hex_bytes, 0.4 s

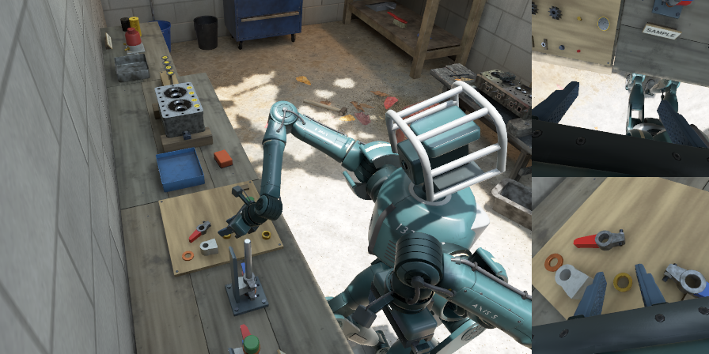R -125 991 919, -63 71 31, 44 0 90, 42. L 212 688 382, 0 100 0, -29 0 96, 110. Base. Camera 1844, 0 65 76, 100 0 0

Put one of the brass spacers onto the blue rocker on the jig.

7517F78B08008008009ED800800800800800800000800800800
